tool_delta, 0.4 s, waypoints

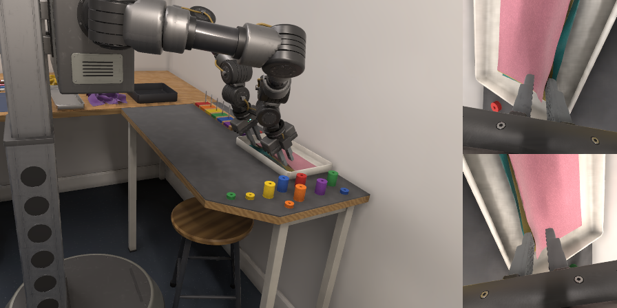R 239 524 1208, 45 85 28, 72 -53 45, 18. L 143 524 1364, 45 85 27, -72 53 -45, 18. Base. Camera 563, 4 40 92, 100 -10 0

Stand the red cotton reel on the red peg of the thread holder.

R500500465500500500500 L499500466500500500500 B500500500
